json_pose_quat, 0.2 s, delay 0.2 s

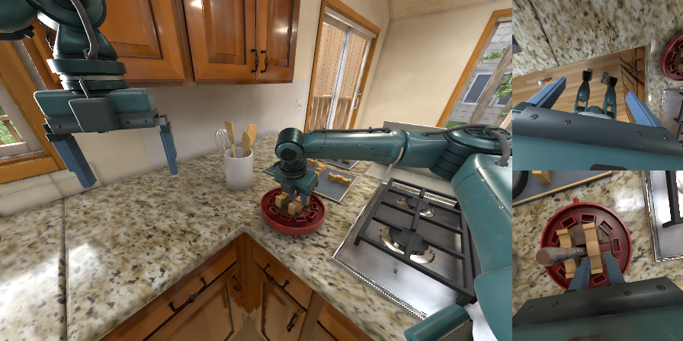R 476 -284 108, 17 -33 -93, -88 -48 0, 29. L 408 86 301, 0 0 -100, 0 -100 0, 110. Base. Camera 116 -28 435, 83 -28 -48, -31 -95 0
{"right": {"position": [0.476, -0.284, 0.108], "rotation": [0.098, 0.844, -0.502, 0.161], "gripper": 0.029}, "left": {"position": [0.408, 0.086, 0.301], "rotation": [0.001, 1.000, 0.001, 0.000], "gripper": 0.110}, "base": [0.000, 0.000, 0.000]}

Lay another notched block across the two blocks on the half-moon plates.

{"right": {"position": [0.463, -0.357, 0.132], "rotation": [0.042, 0.953, -0.238, 0.182]}, "left": {"position": [0.408, 0.085, 0.301]}}
